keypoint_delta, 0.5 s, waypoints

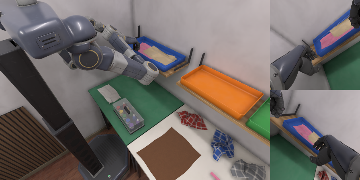R -47 455 859, 18 97 17, 70 -25 67, 32, tips 15 24 124, 21 70 125, 4 70 125, -12 70 122, -28 72 109. L -172 455 1025, 21 97 14, -81 25 -54, 31, tips 15 -24 125, 21 -70 125, 4 -70 125, -13 -70 122, -27 -73 109. Base. Camera 915, -4 69 72, 100 6 0

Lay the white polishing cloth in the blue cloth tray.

R486501504496502497503500503t500500500i500500500m500500500r500500500l500500500 L486502504500500499500500499t500500500i500500500m500500500r500500500l500500500
